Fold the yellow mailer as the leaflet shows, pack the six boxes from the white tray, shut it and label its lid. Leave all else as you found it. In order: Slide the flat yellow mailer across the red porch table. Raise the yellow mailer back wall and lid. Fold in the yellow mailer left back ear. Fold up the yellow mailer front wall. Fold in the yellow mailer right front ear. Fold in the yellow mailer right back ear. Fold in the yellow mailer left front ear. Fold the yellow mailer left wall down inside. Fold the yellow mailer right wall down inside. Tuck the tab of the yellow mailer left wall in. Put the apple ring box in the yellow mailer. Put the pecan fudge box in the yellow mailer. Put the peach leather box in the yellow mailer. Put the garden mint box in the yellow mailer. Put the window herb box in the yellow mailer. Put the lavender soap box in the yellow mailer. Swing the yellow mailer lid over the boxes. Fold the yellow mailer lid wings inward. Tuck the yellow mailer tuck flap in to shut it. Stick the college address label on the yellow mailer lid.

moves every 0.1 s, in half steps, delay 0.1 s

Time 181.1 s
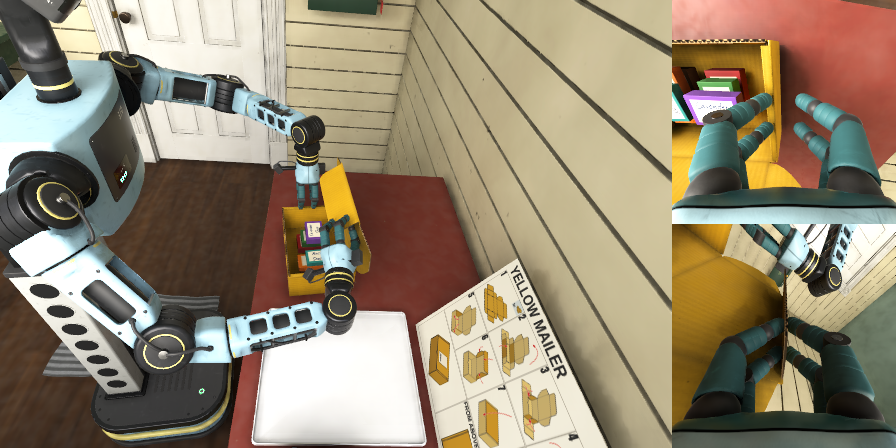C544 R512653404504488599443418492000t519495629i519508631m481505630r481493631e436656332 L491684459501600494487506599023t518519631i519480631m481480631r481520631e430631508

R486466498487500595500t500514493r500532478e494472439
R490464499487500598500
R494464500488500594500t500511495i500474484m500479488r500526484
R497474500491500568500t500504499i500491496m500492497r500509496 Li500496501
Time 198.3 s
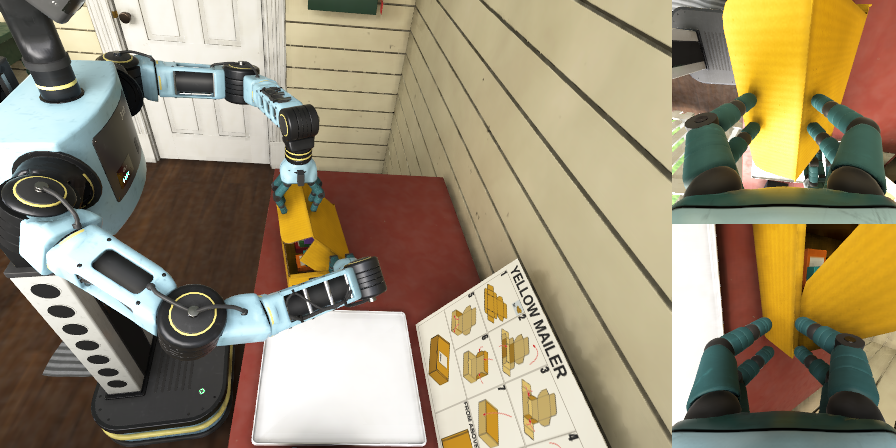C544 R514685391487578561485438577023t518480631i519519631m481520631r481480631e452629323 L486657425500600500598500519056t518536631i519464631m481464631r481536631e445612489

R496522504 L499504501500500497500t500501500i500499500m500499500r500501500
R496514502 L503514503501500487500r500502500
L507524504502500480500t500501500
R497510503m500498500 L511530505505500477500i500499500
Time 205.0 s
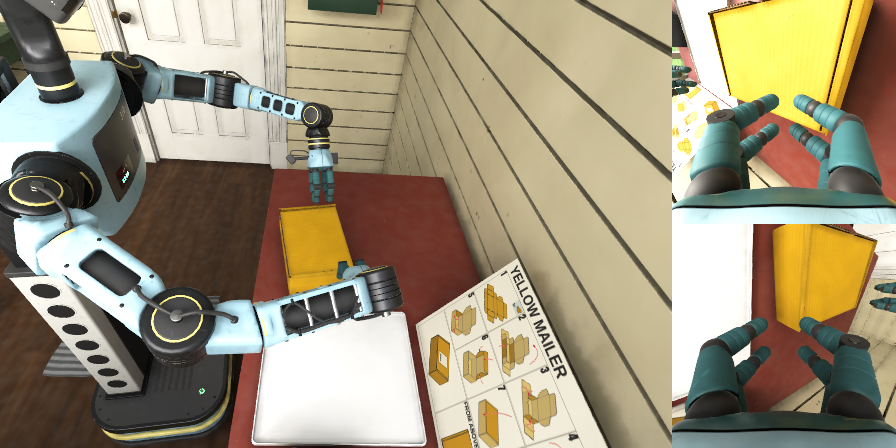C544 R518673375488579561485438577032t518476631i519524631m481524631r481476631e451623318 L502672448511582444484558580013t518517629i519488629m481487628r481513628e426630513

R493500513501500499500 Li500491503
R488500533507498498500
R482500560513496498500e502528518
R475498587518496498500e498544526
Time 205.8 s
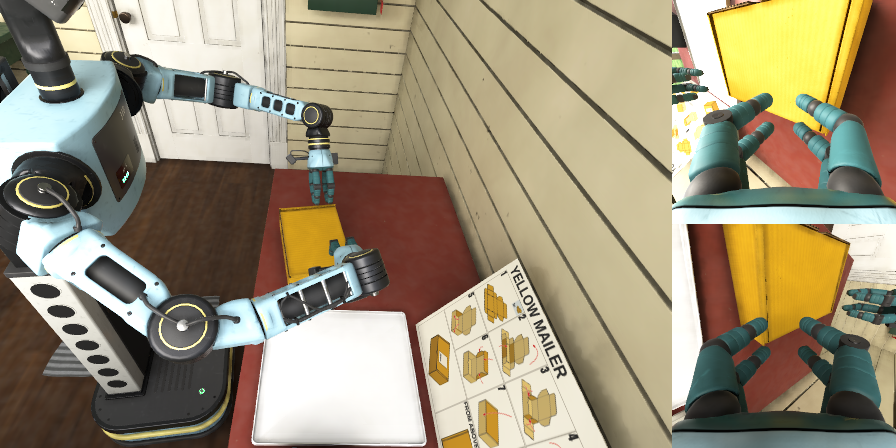C544 R514672392488571569482430569032t518476631i519524631m481524631r481476631e450632322 L502673448511582444484557580023t518520631i519481631m481481631r481519631e426630513

R472440597554522499500e449600542
R486428564558536500500e432606543
R505426515561548503500e413608542 L499498499
R523436458560562504500e396604542
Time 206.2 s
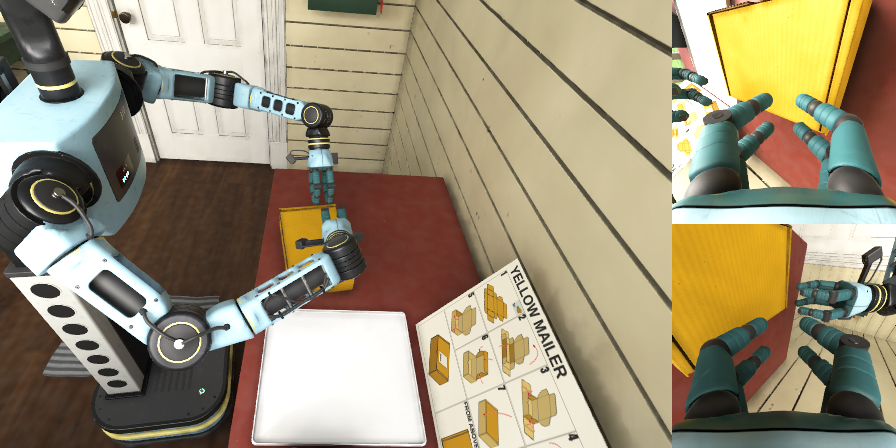C544 R508662413497546589487412545032t518476631i519524631m481524631r481476631e442649329 L502673448511582444485557580023t518520631i519481631m481481631r481519631e426630513

R535456396555576508500e378598542
R538486335548588513500e362586541
R527518280539598517500e353572539
R501550237529604519500e345554538
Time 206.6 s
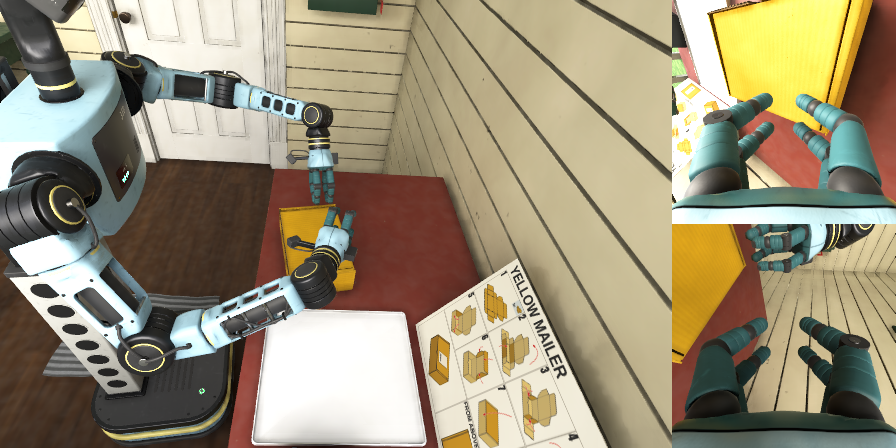C544 R514652400535516592503401516032t518476631i519524631m481524631r481476631e423666335 L502672448511582444485557580023t518520631i519481631m481481631r481519631e427630513

R465574208518606522500e343536538
R424586199506606525500e345518535
R387584206494600527500e352504534
R360572229487592526500e365490532
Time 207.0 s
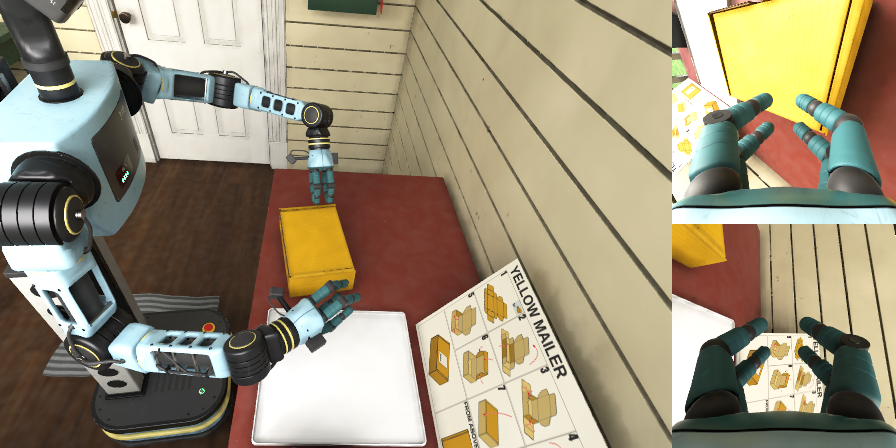C544 R514660358577512563518402497032t518476631i519524631m481524631r481476631e396673341 L502672448511582444485557580023t518520631i519481631m481481631r481519631e427630513

R345554259479582525500e381480530
R346534299478572523500
R360516340478558520500
R385504380479544516500
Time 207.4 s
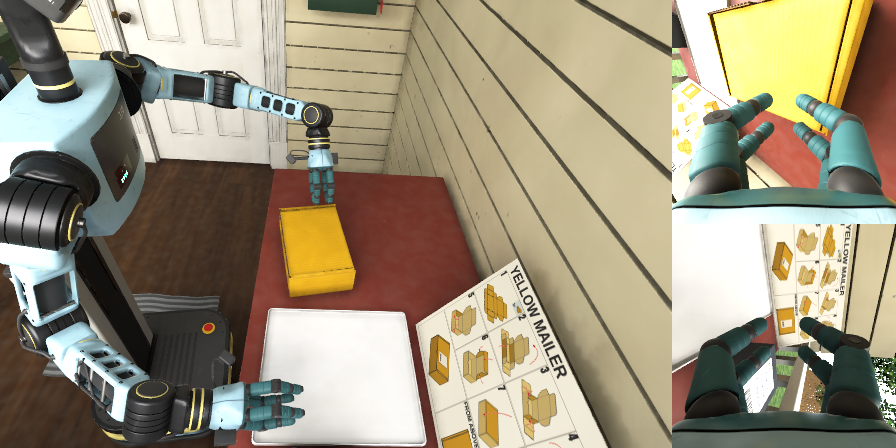C544 R487673307595530509531405492032t518476631i519524631m481524631r481476631e374671346 L502672448511582444485557580023t518520631i519481631m481481631r481519631e427630512

R417498422485530510500
R452498457492518506500
hold
hold
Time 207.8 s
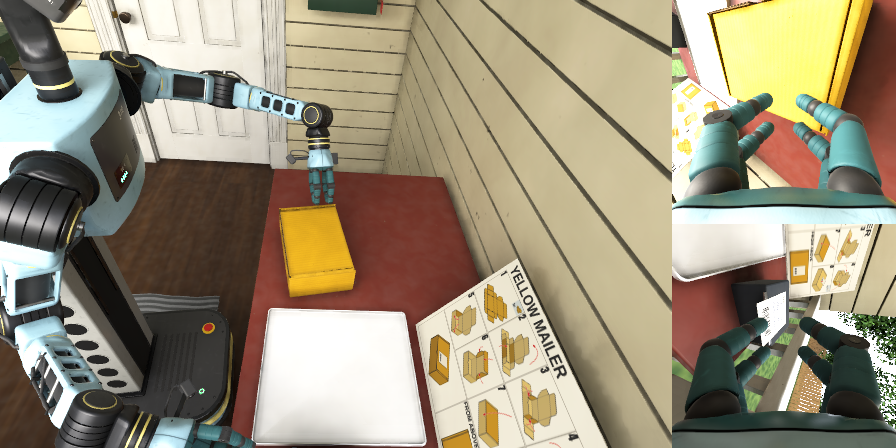C544 R470674290592537487537407494032t518476631i519524631m481524631r481476631e365667349 L502672448511582444485557580023t518520631i519481631m481481631r481519631e427630512

hold
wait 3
R500500500
hold
hold
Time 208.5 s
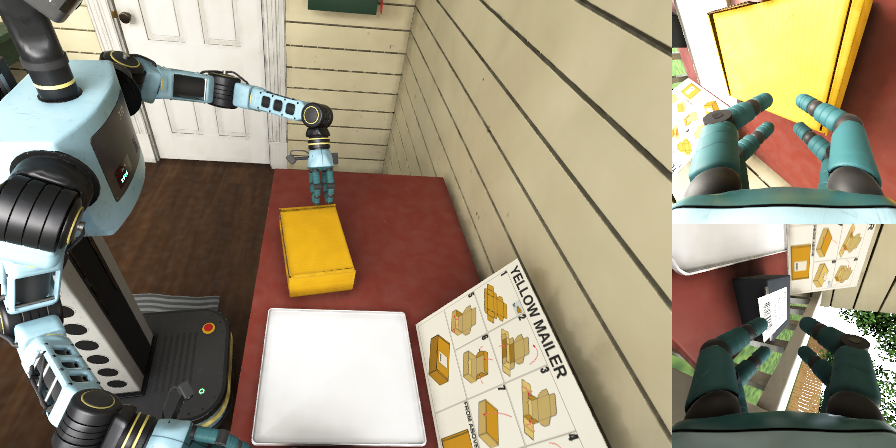C544 R470674289592537485537407493032t518476631i519524631m481524631r481476631e365667349 L502672448511582444485557580023t518520631i519481631m481481631r481519631e427630512

hold
R499528499497498486500t500501500i500498500m500499500r500502500
R498558496494498472500i500499500r500501500
R508576491493498463500t500505499i500492498m500493498r500507498
R521572487493500466500t500503500i500497500m500496500r500503500
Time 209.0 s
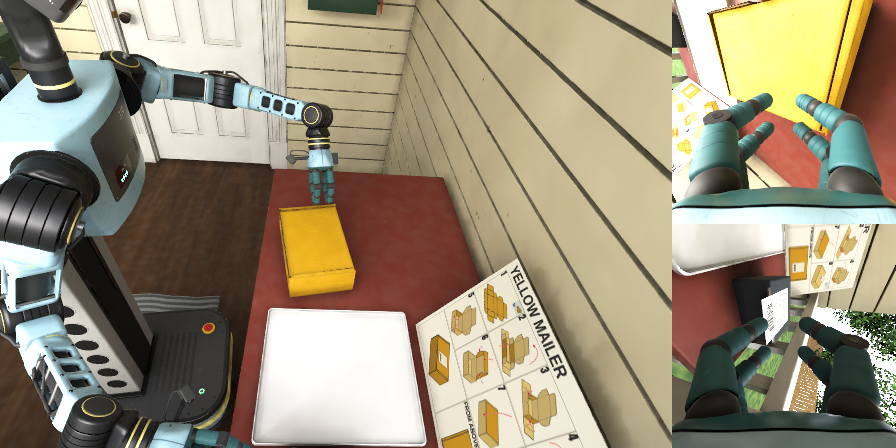C544 R470678289594531486530405495030t518476631i519523631m481524631r481477631e364667351 L502672448511582444485557580023t518520631i519481631m481481631r481519631e427630512

R534552488495502476500t500504499i500493498m500493498r500507498
R542530490t500501501i500500501m500499501r500500501
R544510495498500496500t500503499i500495499m500496499r500504499
R541502495t500499500i500502501m500502501r500498501
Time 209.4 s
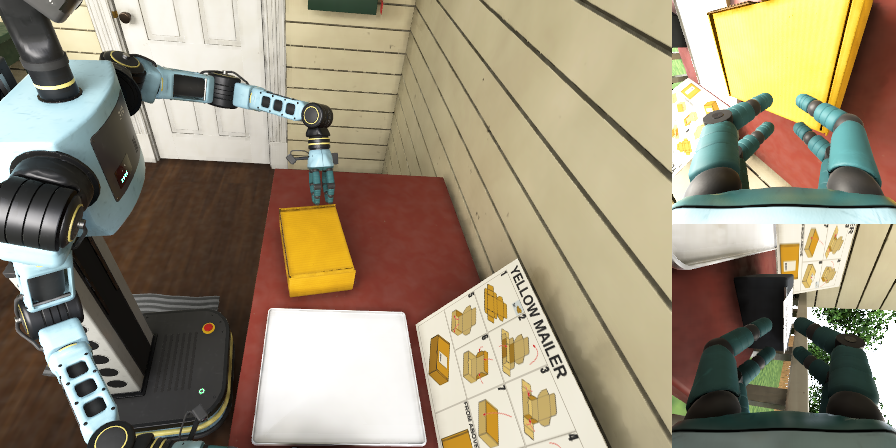C544 R476688287598515485514401498021t518480631i519517630m481518630r481482630e372670353 L502672448511582444484557580023t518520631i519481631m481481631r481519631e427630512

R525500496500500500500t500499500
Rt500499501m500502501
hold
R499498501i500499500
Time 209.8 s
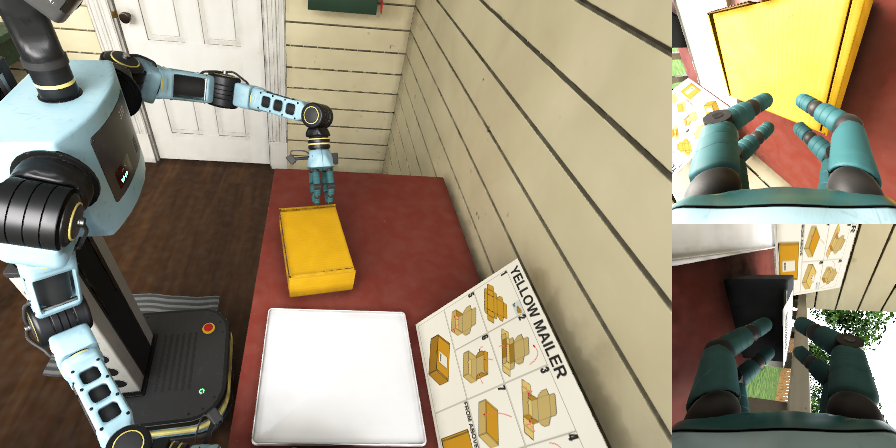C544 R481688286598514485514401499022t518480631i519519631m481519631r481481631e376671350 L502672448511582444485557580023t518520631i519481631m481481631r481519631e427630512

Rt500504499i500493498m500493498r500507498
Rt500502500i500498500m500498500r500502500
Rt500505498i500493498m500493498r500507498
Rt500502500i500500501m500499501r500501501
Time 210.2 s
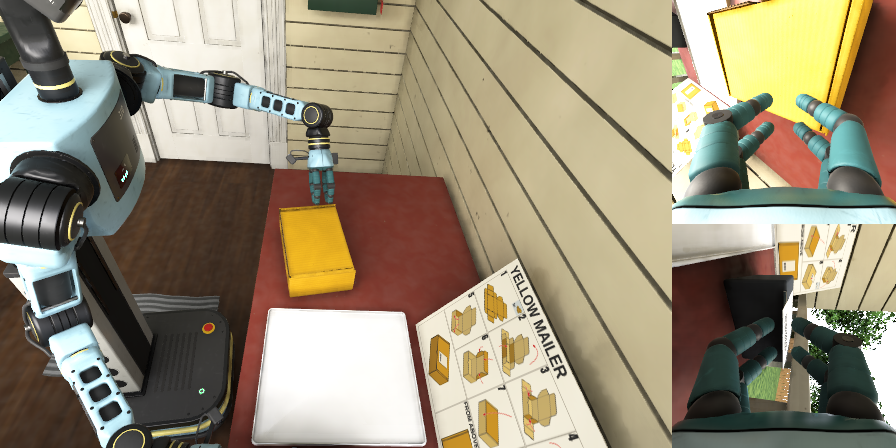C544 R481688286598514485514401499017t518483631i519515630m481516630r481484630e376671350 L502672448511582444485557580023t518520631i519481631m481481631r481519631e427630512

Rt500504499i500494499m500494499r500505499
Rt500500501i500502501m500501501r500499501
Rt500504499i500493498m500494498r500506498
Rt500501501i500500501m500500501r500500501
Rt500503499i500494498m500495498r500505498
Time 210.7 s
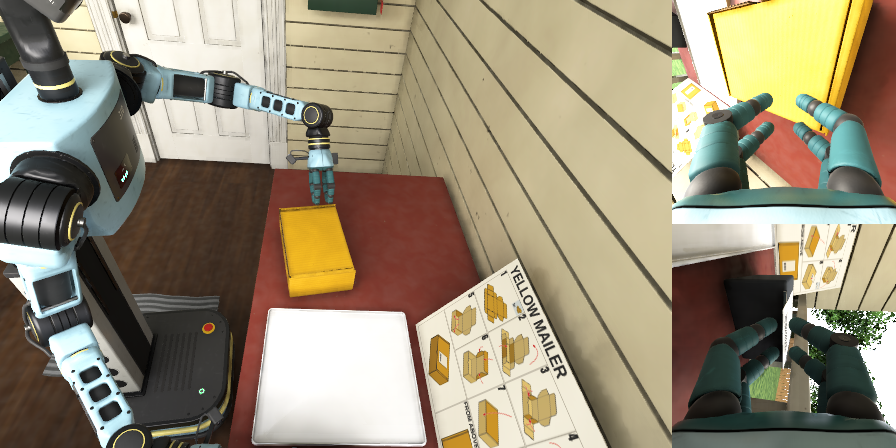C544 R481688286598514485514401499010t518486630i519512630m481513630r481487630e376671350 L502672448511582444485557580023t518520631i519481631m481481631r481519631e427630512

Rt500498501i500502501m500502501r500497501
Rt500504499i500494498m500494498r500506498
Rt500502501i500501502m500500502r500500502
Rt500503499i500496499m500496499r500504499
Rt500500501i500503502m500502502r500499502
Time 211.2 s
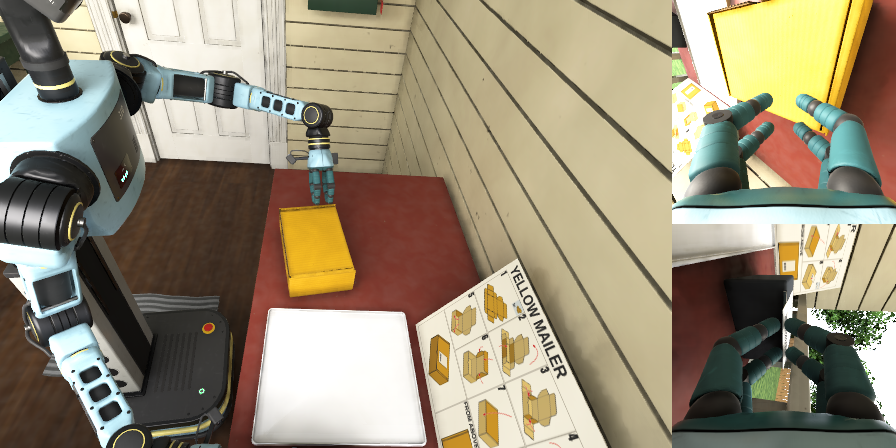C544 R481688286598514485514401499002t518490630i519508630m481509629r481491629e376671350 L502672448511582444485557580023t518520631i519481631m481481631r481519631e427630512

Ri500502501r500499501
Rt500503501i500497501m500498501r500502501
Rt500505500m500496500r500504500
Rt500505500i500495500m500495500
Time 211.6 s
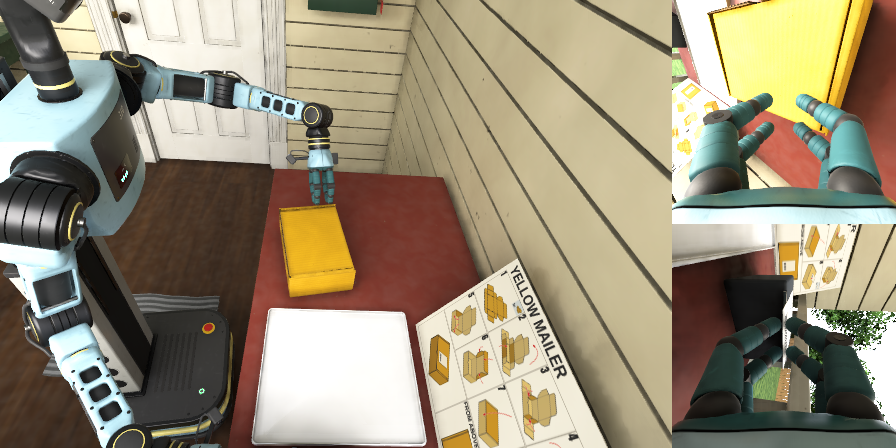C544 R481688286598514485514401499003t518490631i519509631m481509631r481491631e376671350 L502672448511582444485557580023t518520631i519481631m481481631r481519631e427630512

Rt500502499i500496498m500497499r500503499
Rt500507496i500487493m500488494r500511494
Rt500513493i500479488m500480489r500520489
R496498499t500515492i500478486m500478487r500522487
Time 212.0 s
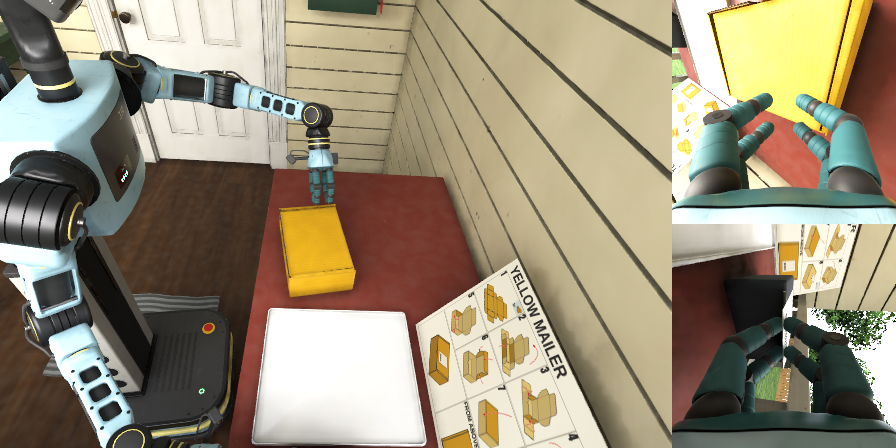C544 R481688286598514485514401499000t518493631i519506631m481506631r481493631e376671350 L502672448511582444485557580023t518520631i519481631m481481631r481519631e427630512

R483488500i500478487m500479488r500521488
R469478504t500513493
R456462505502500504500m500480488
R454448508502500507500
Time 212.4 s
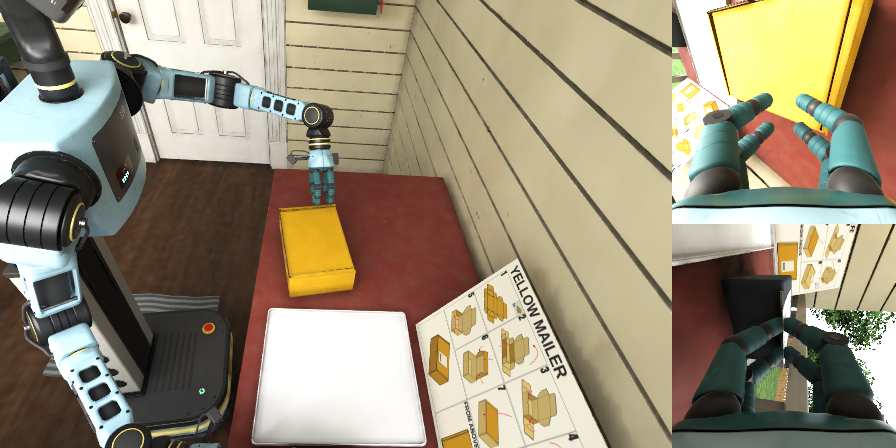C544 R480687286598514485514401499000t518494630i519505630m481505630r481494630e374671351 L502673448511582444484557580023t518520631i519481631m481481631r481519631e427630512

R461434507502500510500
R465426505502500513500e456482488
R468416505502500516500e461482483
R469416507502500516500
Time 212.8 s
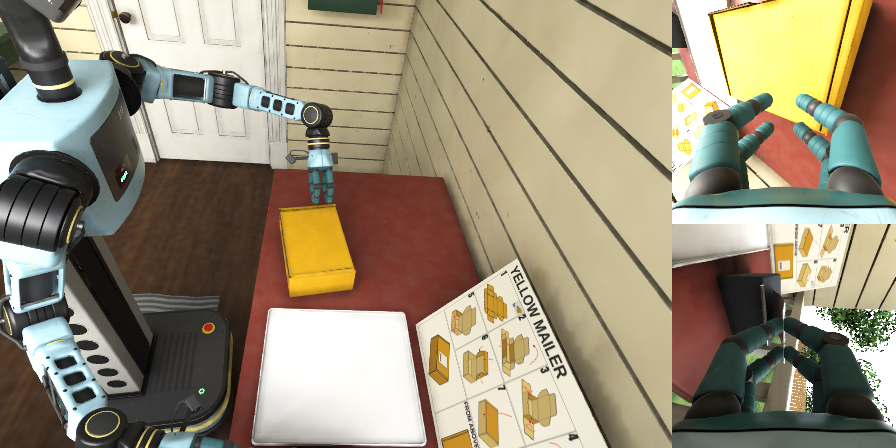C544 R472677288597520485520402497000t518495630i519505630m481505630r481494630e365668350 L502672448511582444485557580023t518520631i519481631m481481631r481519631e427630512

R477438503
hold
hold
R499498501500498500500
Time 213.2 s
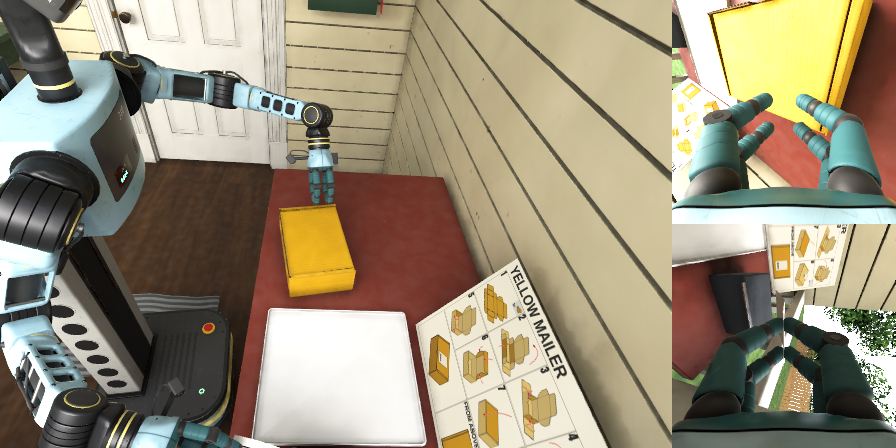C544 R468666288595528485527404496000t518495630i519505630m481505630r481494630e361665348 L502672448511582444485557580023t518520631i519481631m481481631r481519631e427630512

hold
hold
R537500543500492500500 Li500501500m500501500r500499500
R576502583500484500500 L497500497t500497499i500507498m500506498r500494498
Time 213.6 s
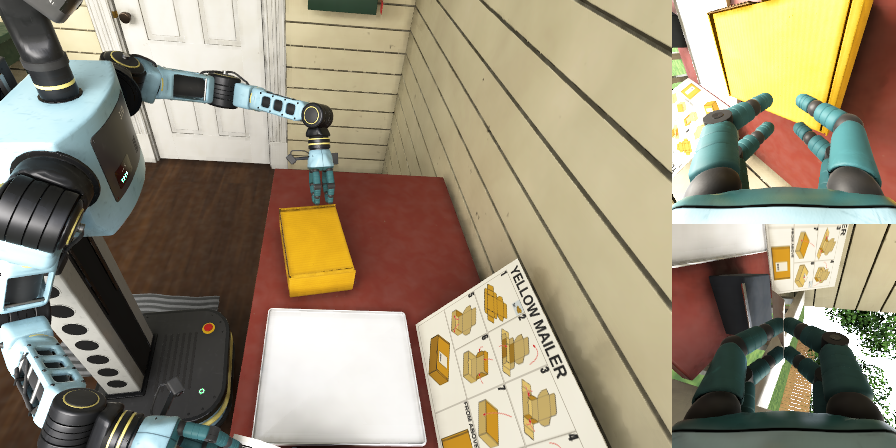C544 R468666289595528486528404497000t518495630i519505630m481505630r481494630e361665347 L502672448511582444485557580023t518520631i519481631m481481631r481519631e427630512

R605502616500480500500 Lt500498500i500502500m500502500r500498500
R611500624500478500500e568530512 L498502496t500496499i500507498m500507498r500494498
R611500627500476500500e577530515 Lt500498501i500500501m500500501r500500501
R611500627500476500500e584526516 L497500497t500496499i500507498m500506498r500494498
